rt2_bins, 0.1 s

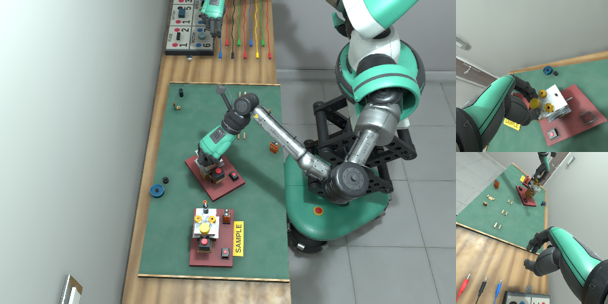R 551 -182 194, 0 0 -100, 22 97 0, 19, tips 15 30 124, 24 64 125, 6 64 125, -10 40 66, -22 39 59. L 551 345 153, 1 -1 -100, -83 -56 0, 19, tips 16 -28 124, 24 -61 126, 6 -61 125, -10 -43 56, -22 -42 51. Base. Camera 484 1014 1157, 2 -57 -82, -100 -2 0

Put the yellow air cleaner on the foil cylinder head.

0 128 128 128 128 128 128 205 128 128 128 128 128 128 128 128 128 128 128 128 128 128 128 128 128 128 128 128 128 244 128 128 128 128 128 128 128 128 128 128 128 128 128 128 128 128 128 128
